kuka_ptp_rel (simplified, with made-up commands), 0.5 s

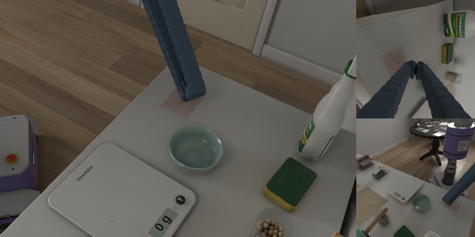R joints 14 53 112 -109 43 71, 746 -453 53, 23 -73 -65, 20 -61 76, 0. Torso joints 217. Camera 512 -1015 617, 24 63 -74, 96 -26 9

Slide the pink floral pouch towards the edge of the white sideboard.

PTP_REL {A1 -1.05, A2 2.02, A3 0.03, A4 -0.88, A5 0.93, A6 2.62}
GRIP(0.3)
